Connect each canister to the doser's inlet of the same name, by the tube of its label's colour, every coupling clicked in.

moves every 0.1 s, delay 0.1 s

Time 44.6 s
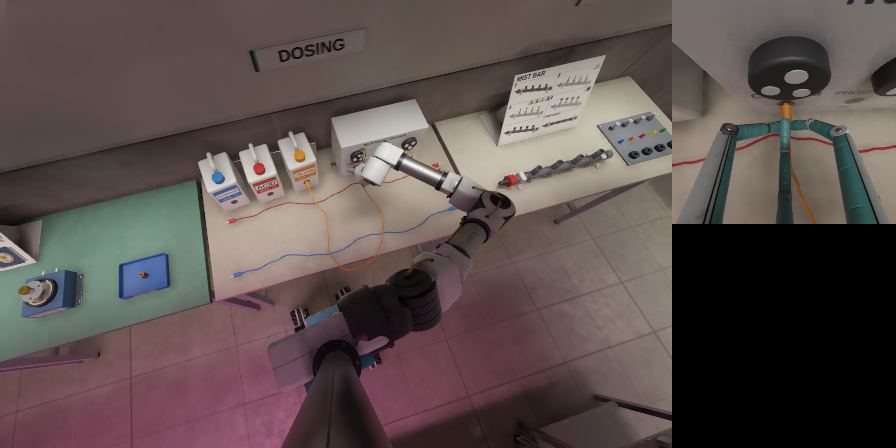C569 R523754406489586550594525479007t500497698i507510700m512495685e609678328

R501497507i493484495
R504498499t500492503i493484495
R505498494t500490504i493484495
R505498490t500490504i493484495
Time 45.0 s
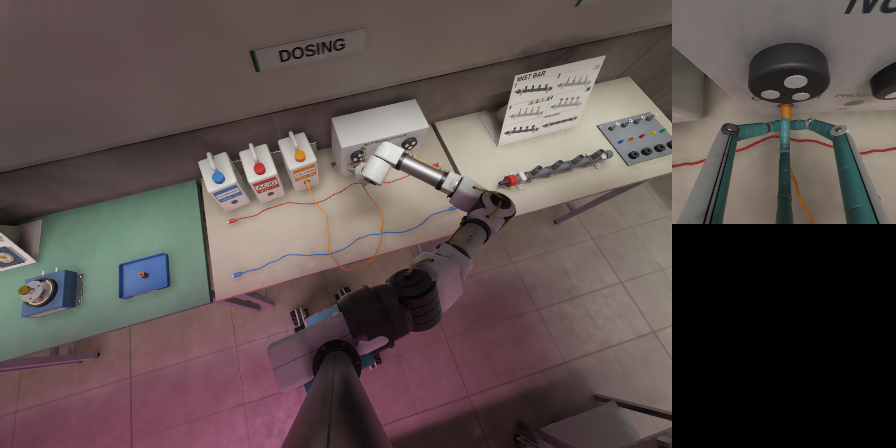C569 R524753405488586550595525479008t500494699i508508699m512494686e609678328

R502498490
Rt500507497i493497498
Rt500512496i489499498
Rt500515495i487502498
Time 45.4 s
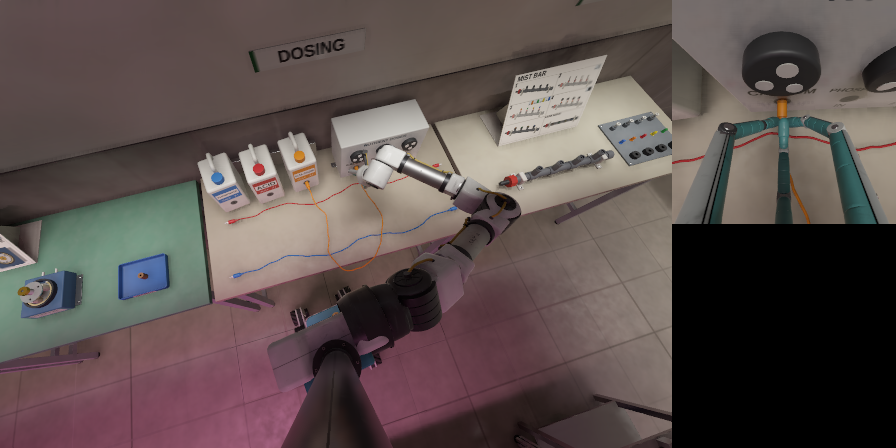C569 R525753402488585552594526479010t500488701i508502699m511493686e611676324

Rt500514495i485501496
Rt500513495i484498495
Rt500497498i496503497
Ri503506498
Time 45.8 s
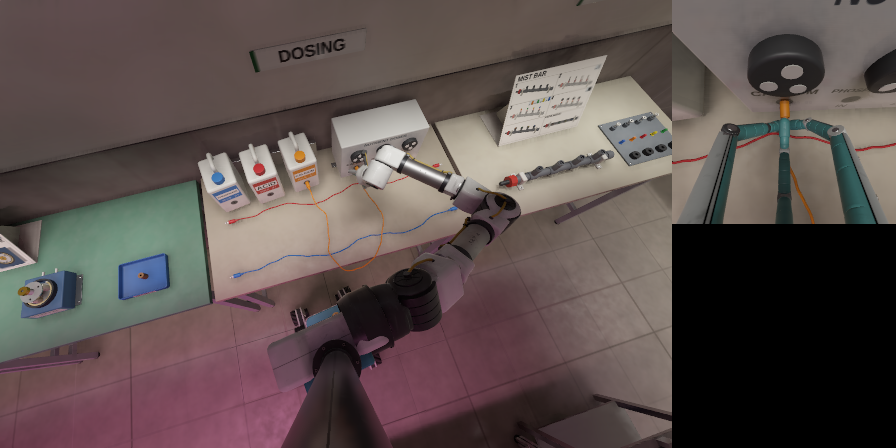C569 R524753402488585552594526479005t500496699i506507700m512494686e611676325

Rt500495498i504505498
Rt500491501i509502501
Rt500492502i507498501
Rt500495502i505497501
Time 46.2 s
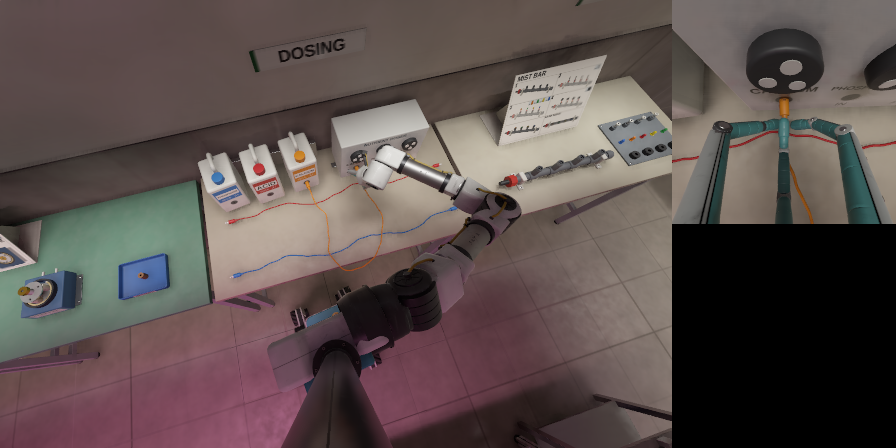C569 R525753402488585551594526479016t500487698i512512699m512493685e611676325

hold
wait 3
R501495499
R502490497
R504481492500504500500
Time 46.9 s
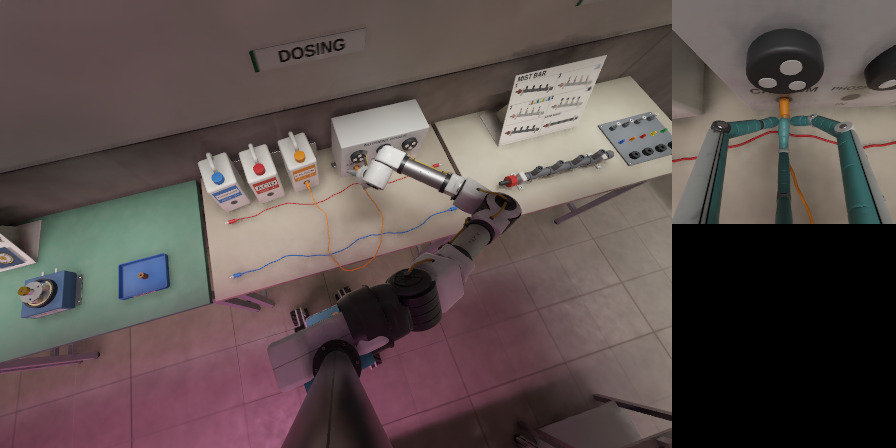C569 R525753402488585551594526479018t500484699i515509699m512493685e611676324

R507474485500508501500
R515469476501514501500
R524468470501519500500
R536475468501522500500
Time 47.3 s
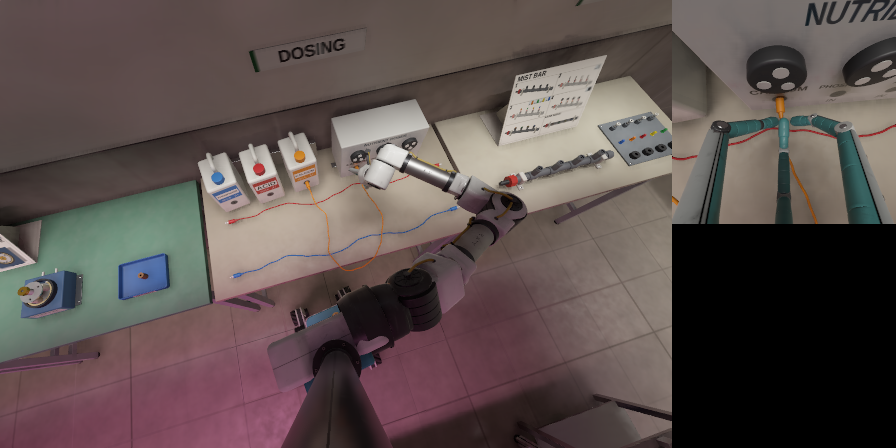C569 R528746398491585552592527472018t500484699i515509699m512493685e614673323

R546484471501523500500
R553492477501523500500
R557495484501523499500
R558498491501524499500
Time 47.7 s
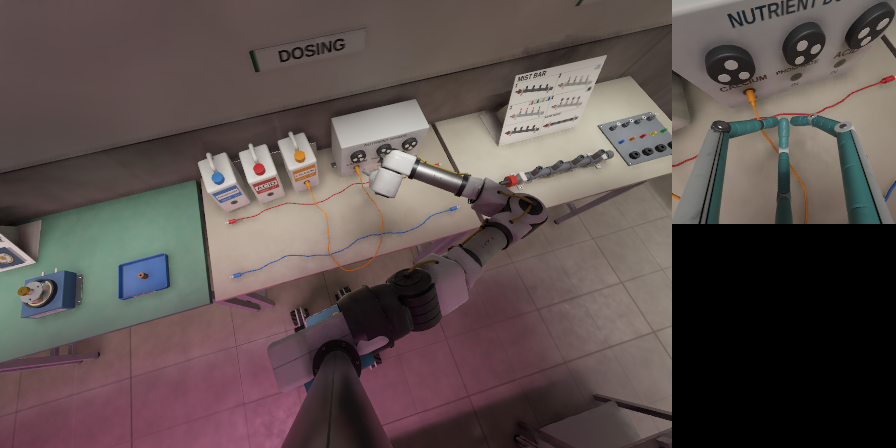C569 R542740389504584554582528451018t500484699i515509699m512493685e620664317

R558500498501524499500
R557503506501524499500
R556505514501523499500
R553507523501523499500
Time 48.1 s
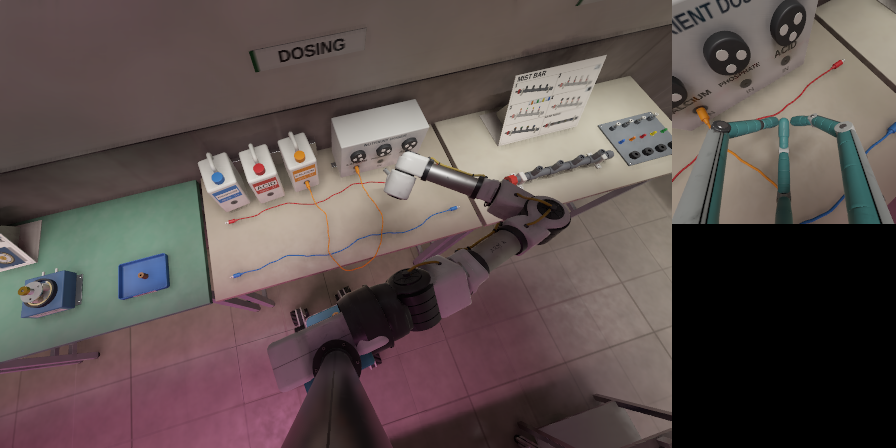C569 R563740388520583552566528431018t500484699i515509699m512493685e625656311

R550509530501523500500
R546510536501523500500
R542512541501524499500
R537513545501524499500
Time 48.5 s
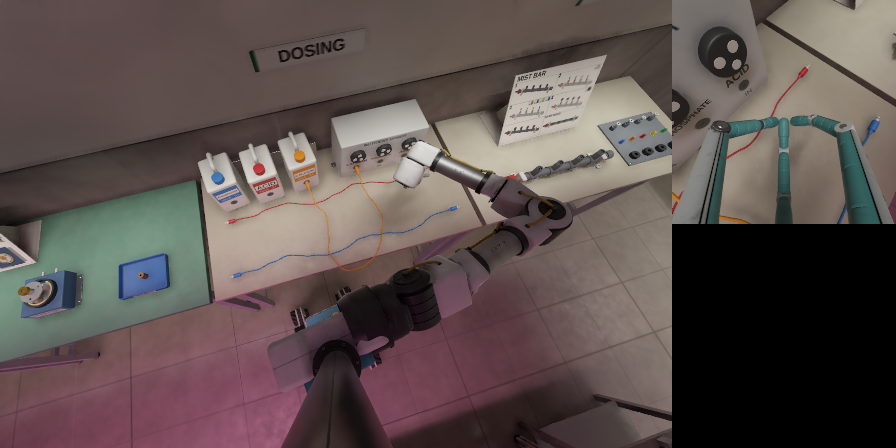C569 R581743397533583546546528416018t500484699i515509699m512493685e624656311

R533514548501523499500e477534528
R531518548501523499500e473534530
R529523544501522498500
R524526532502519498500
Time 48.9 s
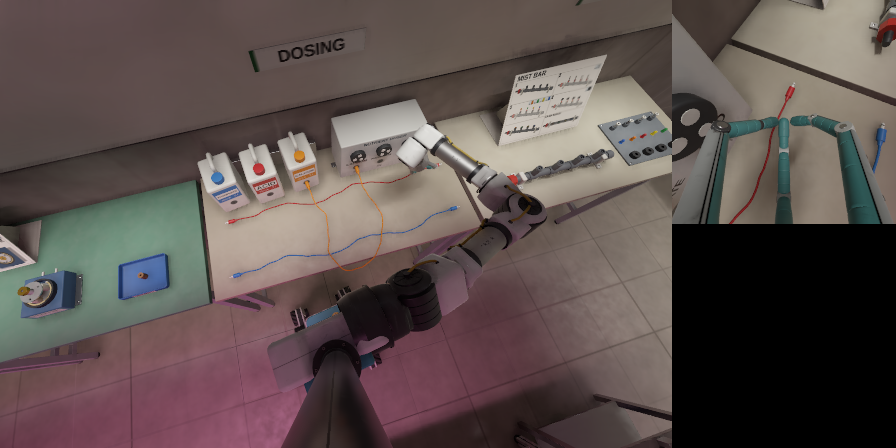C569 R594748412544582535522528407018t500484699i515509699m512493685e618667319

R518525519502515498500
R511517508
R505508502501504499500
hold
